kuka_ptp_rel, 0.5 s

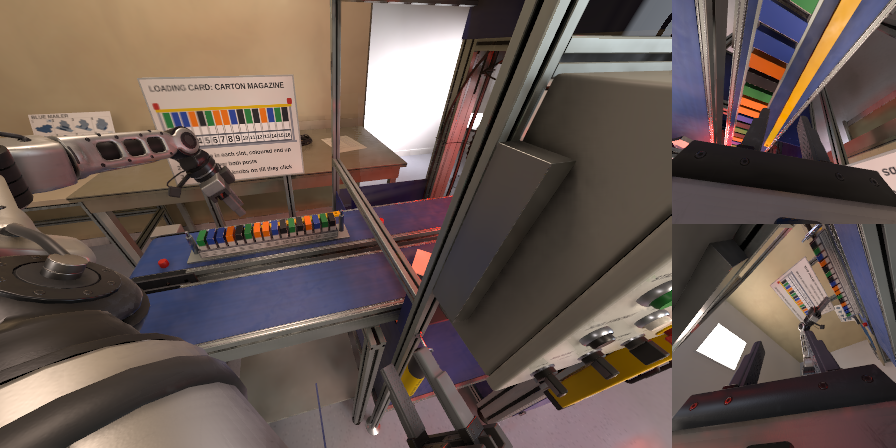R joints 17 45 -83 132 -104 -28 57, 252 43 1055, 47 84 26, -24 40 -88, 57. L joints 44 96 -56 78 114 -64 -52, 381 590 1016, 34 -17 -93, 47 88 1, 40. Torso joints 487. Base. Head 36 38. Camera 110 51 1373, 64 46 -61, 59 -81 0

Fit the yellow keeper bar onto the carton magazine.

R: PTP_REL {A1 -0.07, A2 0.02, A3 -0.05, A4 0.06, A5 -0.07, A6 -0.04, A7 -0.09}
L: PTP_REL {A1 5.24, A2 -22.06, A3 4.73, A4 -20.77, A5 -13.14, A6 -7.28, A7 -8.60}
